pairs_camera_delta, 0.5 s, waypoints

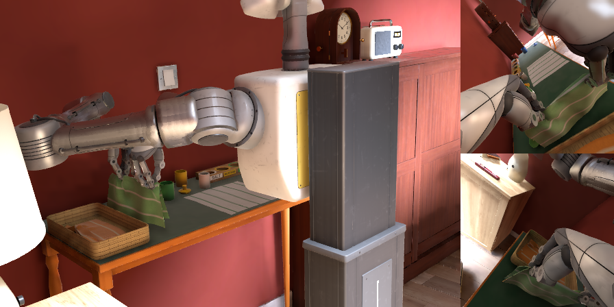R -225 87 1547, 6 97 25, -74 20 -64, 0, tips 17 38 134, 24 50 134, 8 51 135, -12 51 132. L -323 64 1660, 5 97 24, -74 20 -64, 0, tips 17 -42 133, 26 -52 135, 8 -50 135, -12 -51 131. Base. Camera 596, -4 -97 -24

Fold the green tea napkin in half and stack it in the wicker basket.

R: position x=-3 y=+1 z=-2 rotation rx=+0.0 ry=+0.0 rz=+0.2 thumb thumb_x=+4 thumb_y=+35 thumb_z=-17 index index_x=-5 index_y=-19 index_z=-9 middle middle_x=-3 middle_y=-11 middle_z=-6 ring ring_x=+0 ring_y=+0 ring_z=+0 | L: position x=-3 y=+1 z=-2 rotation rx=-0.2 ry=-0.1 rz=+0.1 thumb thumb_x=+4 thumb_y=-33 thumb_z=-16 index index_x=-7 index_y=+21 index_z=-11 middle middle_x=-3 middle_y=+10 middle_z=-5 ring ring_x=+0 ring_y=+0 ring_z=+0 | base forward=+0 left=+0 turn_left=+0.0
